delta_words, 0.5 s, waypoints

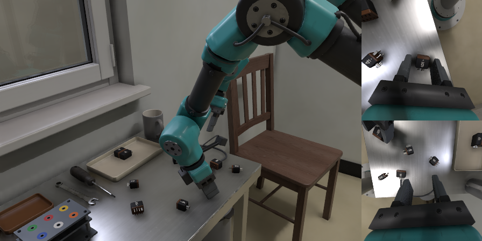R 56 424 909, -35 90 -28, -87 -20 44, 45. L 58 530 726, 39 91 15, 35 0 -94, 45. Camera 1313, -1 41 91, 100 3 0

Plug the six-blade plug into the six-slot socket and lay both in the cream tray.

R left 1 L down 6 tipaway 0 close 45
